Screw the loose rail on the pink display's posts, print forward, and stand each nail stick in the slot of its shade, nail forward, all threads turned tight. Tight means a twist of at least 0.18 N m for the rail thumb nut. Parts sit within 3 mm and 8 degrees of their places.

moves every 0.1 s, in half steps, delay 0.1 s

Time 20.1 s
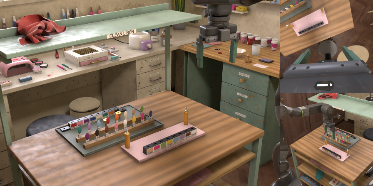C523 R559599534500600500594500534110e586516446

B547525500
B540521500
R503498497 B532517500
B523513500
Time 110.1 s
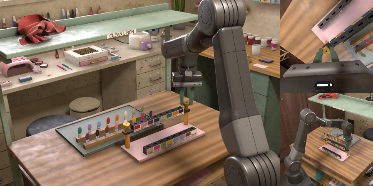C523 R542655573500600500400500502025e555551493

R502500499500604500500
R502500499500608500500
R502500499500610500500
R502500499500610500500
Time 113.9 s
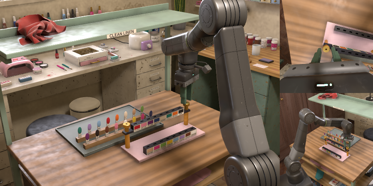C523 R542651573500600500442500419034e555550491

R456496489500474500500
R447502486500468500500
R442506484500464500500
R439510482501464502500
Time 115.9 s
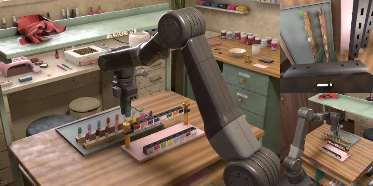C523 R482659559500600500558500419019e528559490

R499512498
R502508499
hold
hold
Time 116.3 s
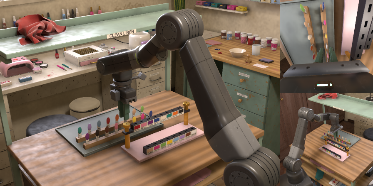C523 R481662559500600500560500420019e527559490

hold
hold
R504512499
R504526499
R503536501
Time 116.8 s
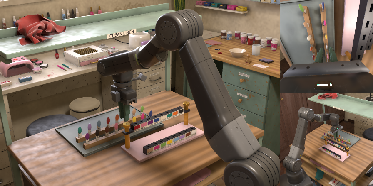C523 R481664559500600500560501420019e527560491

R503536501
R504532499
R503520497
R501508497500500500500
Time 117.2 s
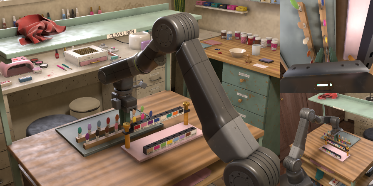C523 R481671559500600500560500420019e525562493

hold
hold
R502498499500500500481
hold
R502500499
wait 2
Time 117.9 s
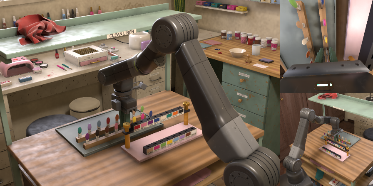C523 R481672559500600500560500420019e524563494

hold
hold
hold
R502472499
R504444499
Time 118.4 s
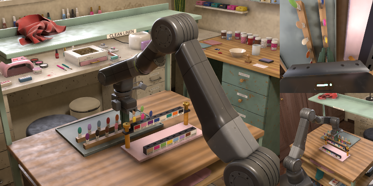C523 R481672559500600500560500420005e524563494

R514426497
R528422495
R549422494
R569430492
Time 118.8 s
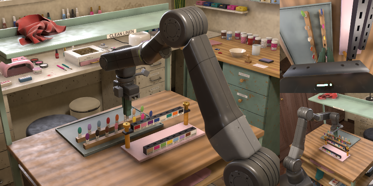C523 R485656559500600500560500420005e530558489

R587444490
R595458489
R598472490
R597486488499502498500
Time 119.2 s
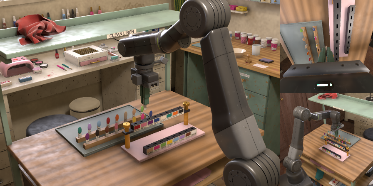C523 R504645557499600500560501420005e542550482

R597500488
R597512488
R597524488500500500500
R597536488
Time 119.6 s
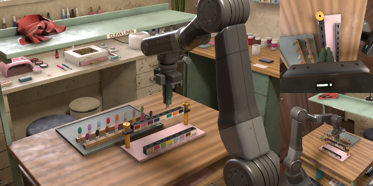C523 R525646555500600500560500420005e553545477

R589548489
R577552491
R554552492
R532546496
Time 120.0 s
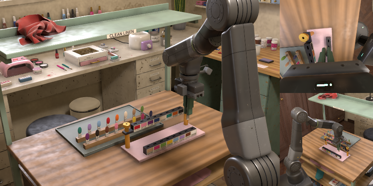C523 R543656553499600500560500420005e558544478

R514532497
R504518499
R501508497
hold
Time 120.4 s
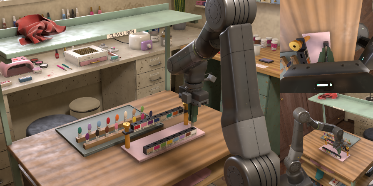C523 R546663552500600500560500420005e558546481

hold
R499500498
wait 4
R499502498
R499504498
R499508498
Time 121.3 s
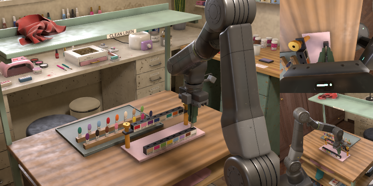C523 R546663552500600500560500420005e558546482

R499510498
R499510498
R502510499
R502510499
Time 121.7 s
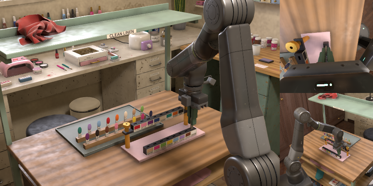C523 R546666552500600500560500420005e557546483

R501510497
R499508498
R499506498
R501502497500500500514
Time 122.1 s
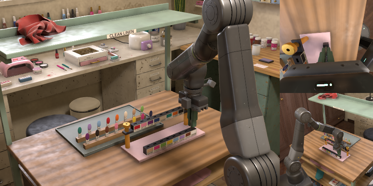C523 R546668552500600500560500420005e557547484

R501500497
hold
hold
hold
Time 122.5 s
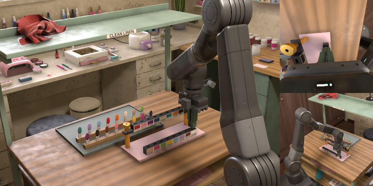C523 R546668552500600500560500420005e556547485

hold
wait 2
R500480500
R502460499
R501450497
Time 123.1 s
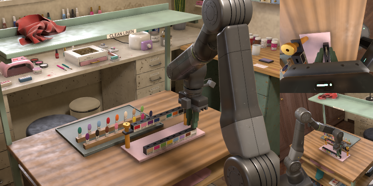C523 R546667552500600500560500420019e557547484

R499448498
R489454497
R473460496
R448470496
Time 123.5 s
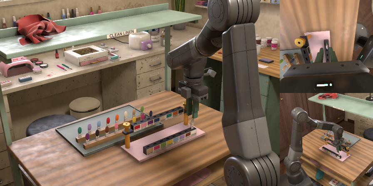C523 R545656552500600500560500420019e559544478

R426478493
R409486493
R400492491
R398496490
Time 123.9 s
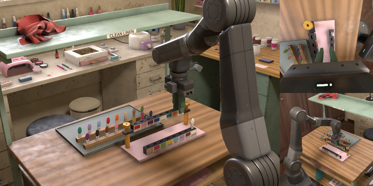C523 R530651551500600500560500420019e555544476

R396500491
R396504493
R398508492
R398512492
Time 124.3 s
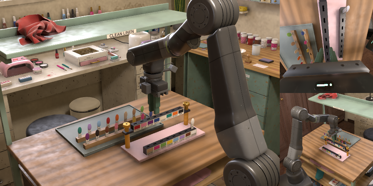C523 R507651550501600500560500420019e545547478

R398514492
R396514493
R398516492
R408518491
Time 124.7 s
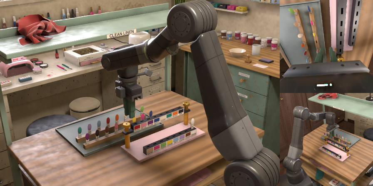C523 R484655548501600500559500420019e533553482

R422518493
R443516494
R467516496
R487514498
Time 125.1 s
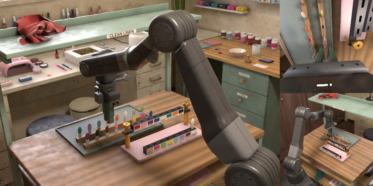C523 R466659547501600500559500420019e522560484

R497512499
R502506499
R504502499
hold
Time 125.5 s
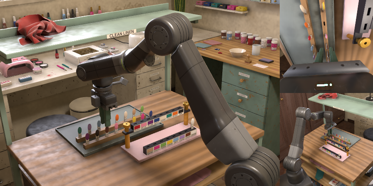C523 R464662547500600500560500420019e520561485

hold
hold
R504512499500498500500
R504524499
R504534499
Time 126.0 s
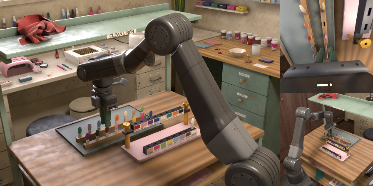C523 R464663547500600500560500420019e519561485

R502536499
R504530499
R504520499
R502508499
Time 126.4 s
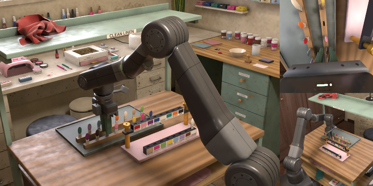C523 R465671547500600500560500420019e517564487

hold
hold
R504498499501500502481
hold
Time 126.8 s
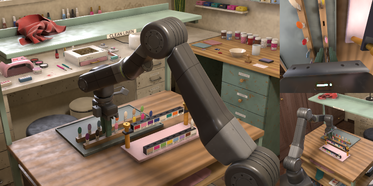C523 R464672547500600500560500420019e517564488

R502498499500500500500
hold
hold
hold
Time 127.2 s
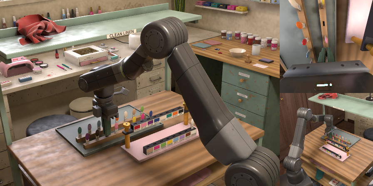C523 R465672547500600500560500420005e517564488

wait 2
R502478499
R504456499
R506438498
R512434498
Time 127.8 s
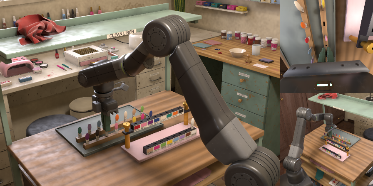C523 R465666547500600500560500420005e518563486

R529432499
R551434500
R576440500
R595450500
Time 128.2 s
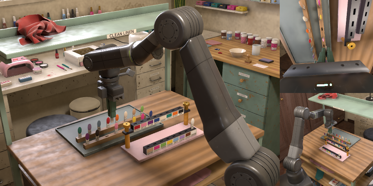C523 R472652547500600500560500420005e526556482

R604462501
R606472500
R606484500
R606492500501502497500
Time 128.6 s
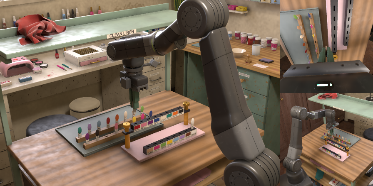C523 R495644547499600500560500420005e540548477

R606504500
R606514500
R604528501500500500500
R601538500
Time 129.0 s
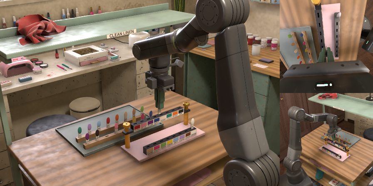C523 R518646547500600500560500420005e551544473

R595546500
R584550499
R559550499
R535544499
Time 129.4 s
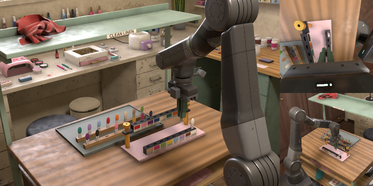C523 R537657548500600500560500420005e557544474

R516530499
R504516499
R500508500
hold
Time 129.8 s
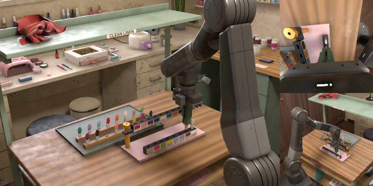C523 R540663548500600500560500420005e556545478

hold
hold
R501500497
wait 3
R500500500
R498502501
R498504501
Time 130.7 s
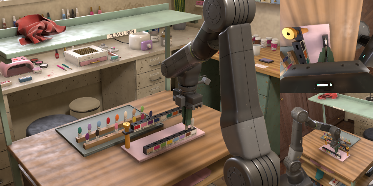C523 R540663548500600500560500420005e556545478

R499508498
R501510497
R501510497
R501510497
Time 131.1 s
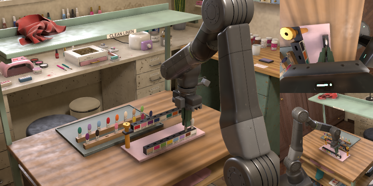C523 R540665548500600500560500420005e556545480

R499510498
R500510500
R499510498
R501506497
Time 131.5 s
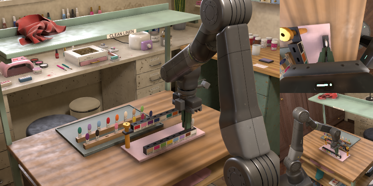C523 R540667548500600500560500420005e555546481

R501502497500500500514
hold
hold
hold
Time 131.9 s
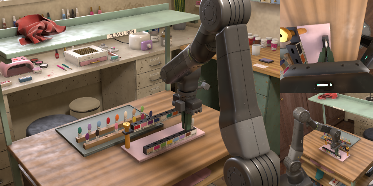C523 R540668548500600500560500420005e555546482

hold
hold
hold
hold
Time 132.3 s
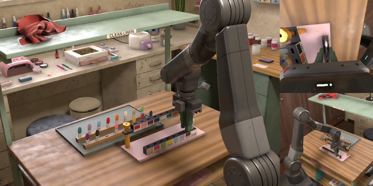C523 R540668548500600500560500420019e555546482

R500472500
R500444500
R497434499
R491438499
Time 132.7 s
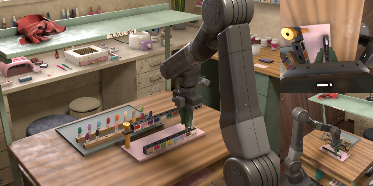C523 R540663548500600500560500420019e556545478

R472452499
R449466500
R421480503
R402492503
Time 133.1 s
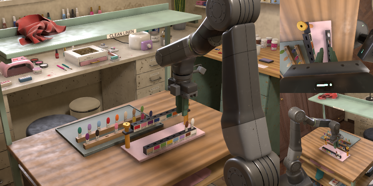C523 R534652548500600500560500420019e557543473

R392500505
R392504505
R389510503
R389512503
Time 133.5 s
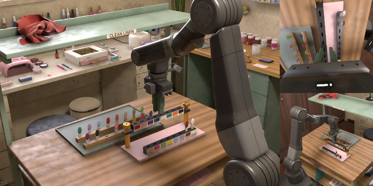C523 R511651549501600500559500420019e547547478

R392512505
R392512505
R390512505
R391512503
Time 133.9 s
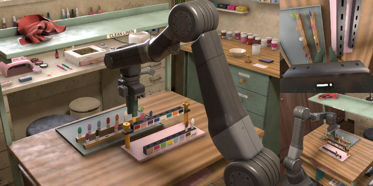C523 R486654551501600500560500420019e533553483

R391512503
R394510504
R403510505
R415510503
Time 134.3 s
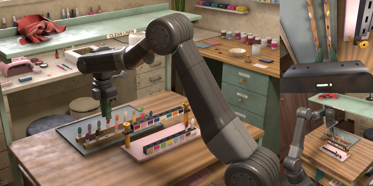C523 R459658552501600500560500420019e515566488

R439510501
R464510499
R487510500
R500510500
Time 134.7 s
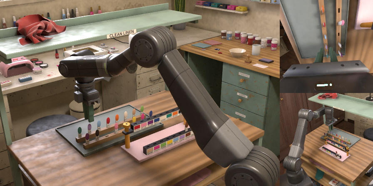C523 R447660552501600500560500420019e509571490

R504506499
R502502499
R502500499
hold
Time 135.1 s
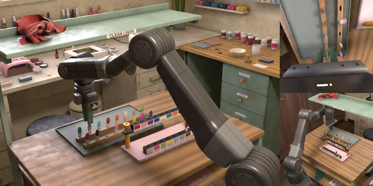C523 R447662553500600500560500420019e508572490

hold
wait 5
R504510499
R504524499
R504534499498498501500
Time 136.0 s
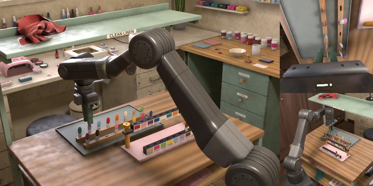C523 R447663553500600500560500420019e508572490

R503536497
R503530497
R504520499
R502508499
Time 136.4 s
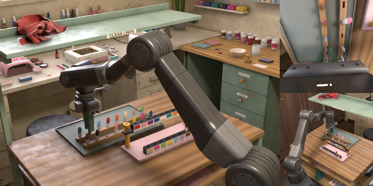C523 R447670552500600499560499420019e507574491

hold
R502498499501500502481
hold
hold
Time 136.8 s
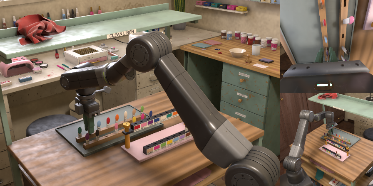C523 R447672552500600500560500420019e506575492

hold
hold
hold
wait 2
R502480499
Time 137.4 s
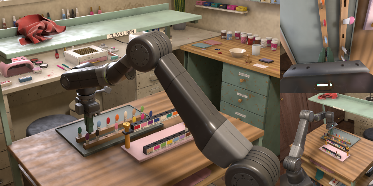C523 R447672552499600500560500420005e506575492

R504462499502500499500
R505448496
R511446494
R528448490
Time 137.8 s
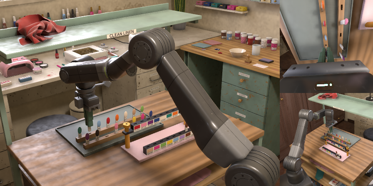C523 R448664552500600501560501420005e508572490

R550452485
R575460477
R592466473499502498500
R601466475
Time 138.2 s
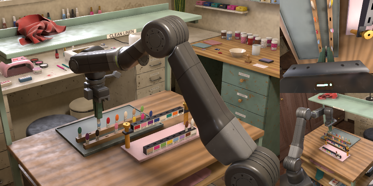C523 R460655548500600501560501420005e517563486

R604464478
R605466480
R606470481
R605478486
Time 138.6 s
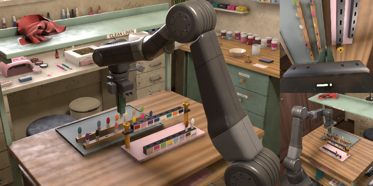C523 R482647544500600500560500420005e533551478

R606486490
R605498492
R606508494
R605522499
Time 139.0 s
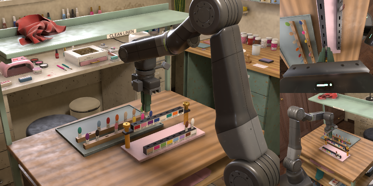C523 R508646542500600500560500420005e550544471

R604534501500502500500
R596544504
R584548506
R561548505
